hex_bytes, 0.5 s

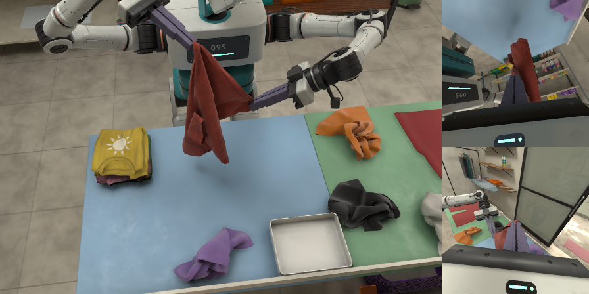R -78 611 759, 73 36 -58, -62 1 -78, 2. L 84 821 759, -82 58 5, -18 -16 -97, 3. Base. Camera 1115, -1 80 60, 100 1 0

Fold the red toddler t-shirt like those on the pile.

7C48C089B5BD7B4913FFF7E385554C506AAC808FFF800800800
